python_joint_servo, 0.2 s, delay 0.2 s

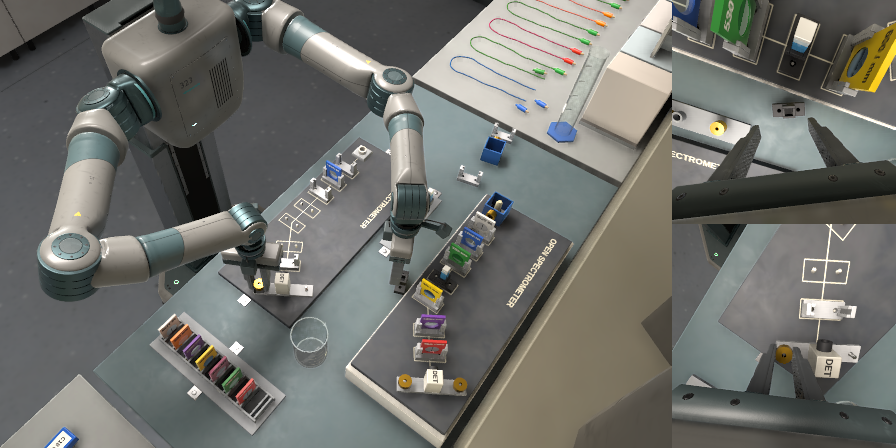R joints 105 48 -119 126 -92 70 -44, 487 -240 27, 0 0 -100, 87 49 0, 26. L joints 85 6 -84 60 83 -93 -99, 726 -1 53, -2 0 -100, 47 -88 -1, 79. Torso joints 749. Base. Camera 1044 -646 1243, -35 45 -82, 78 62 0
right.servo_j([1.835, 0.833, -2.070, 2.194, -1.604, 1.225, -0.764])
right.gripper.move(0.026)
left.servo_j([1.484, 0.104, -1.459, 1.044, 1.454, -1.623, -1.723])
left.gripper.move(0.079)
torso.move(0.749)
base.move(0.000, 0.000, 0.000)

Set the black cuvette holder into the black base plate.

right.servo_j([1.830, 0.834, -2.062, 2.194, -1.602, 1.230, -0.424])
right.gripper.move(0.018)
left.servo_j([1.470, 0.071, -1.469, 0.961, 1.434, -1.590, -1.868])
